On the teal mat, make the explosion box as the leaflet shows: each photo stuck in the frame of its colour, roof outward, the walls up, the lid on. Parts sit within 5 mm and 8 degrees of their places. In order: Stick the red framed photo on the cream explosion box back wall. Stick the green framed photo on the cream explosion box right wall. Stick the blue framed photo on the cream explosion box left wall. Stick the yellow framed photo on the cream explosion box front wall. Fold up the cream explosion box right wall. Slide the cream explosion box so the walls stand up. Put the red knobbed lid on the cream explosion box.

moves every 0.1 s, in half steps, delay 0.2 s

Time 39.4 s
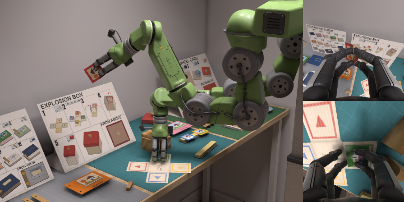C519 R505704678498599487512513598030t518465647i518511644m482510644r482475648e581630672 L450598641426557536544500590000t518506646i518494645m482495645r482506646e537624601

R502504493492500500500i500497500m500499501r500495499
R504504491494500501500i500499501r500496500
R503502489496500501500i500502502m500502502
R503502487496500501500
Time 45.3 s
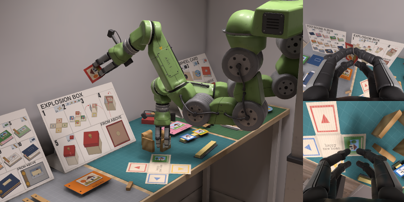C519 R508690678500600500513500599014t518485647i518515647m482515647r482485646e585626669 L449598641427558536544500590000t518506646i518494645m482494645r482506646e537624601

R499516502500530502500t500483500i500519500m500518500r500482500
R499514504500530502500t500488500m500513500r500487500
R501516504500530500500
R500516502500530500500
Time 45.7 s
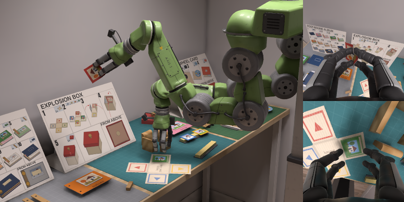C519 R507693679500600500535500594054t518465647i518534647m482534647r482466646e584627669 L450598641426557536544500590000t518506646i518494645m482494645r482506646e537624601

R500514502499530502500
R502514501500530502500
R500516502500530500500
R500516502500528500500
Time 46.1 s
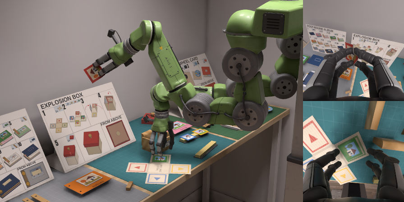C519 R507697679500600499555501583067t518459647i518542647m482541647r482459646e584627670 L450598641426557536544500590000t518506646i518494645m482494645r482506646e537624601

R500516502500524502500
R502516501500516502500
R502514501500508500500
R502514500
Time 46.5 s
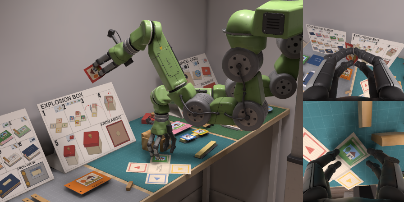C519 R507701680500600500571501570067t518458647i518542647m482541647r482459646e583627670 L450598641426557536544500590000t518506646i518494645m482494645r482506646e537624601

R502516500
R502514500
R504510501
hold
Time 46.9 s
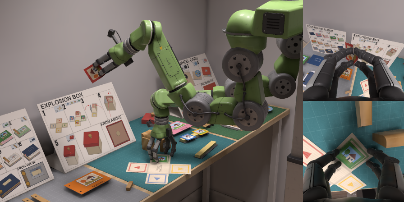C519 R506704680500600499574501567067t518458647i518542647m482541647r482459646e582628670 L450598641426557536544500590000t518506646i518494645m482494645r482506646e537624601

Rr500499501
Rm500501500r500499501
Rt500503500i500497500m500497500r500503501
Rt500505500i500495500m500495500r500505501
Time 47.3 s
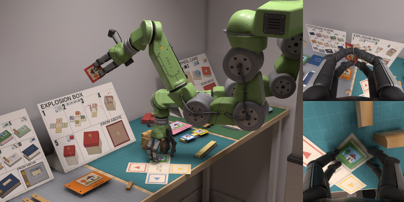C519 R506704680499600500574501568068t518458647i518542647m482541647r482459646e582628670 L450598641426557536544500590000t518506646i518494645m482494645r482506646e537624601

Rt500505500r500505500
R504510501500500500500t500505500i500495500m500499500
Rt500503500i500495500m500499500r500505500
Ri500499500m500499500r500505500
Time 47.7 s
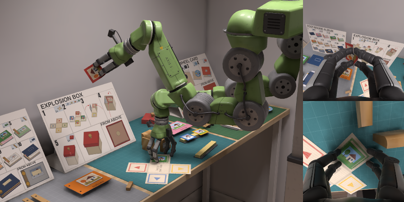C519 R506704680499600499574501567061t518463647i518541647m482541647r482459646e582628670 L450598641426557536544500590000t518506646i518494645m482494645r482506646e537624601

R504510501500500500500t500501500m500499500r500505500
Rr500501500
Rt500510498i500484498m500484498r500515498
Rt500520495i500470494m500470494r500529494
Rt500528492i500460489m500460489r500537489
hold
R504508499
hold
Rt499526492
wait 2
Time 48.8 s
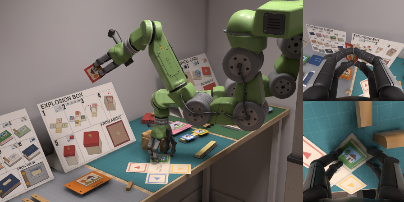C519 R506704680499600499574501567058t519466647i518540647m482541646r482463646e582628670 L450598641426557536544500590000t518506646i518494645m482494645r482506646e537624601

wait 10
Rt499534487i500449480m500449481r500548481
Rt499536485i500447478m500447478r500550478
Rt499537485i500446477m500446478r500551478
hold
hold
hold
hold
hold
Rt499533488i500450481m500450482r500546482
Rt499518495i500468492m500468492r500529493
Rt499499499i500492499m500491499r500505499
Rt499493500i500501500m500500501r500496500
Rt499492500m500500501r500496501
Rt499491500m500501500r500496501
Rt500497500r500496501
Rt500500501r500495501
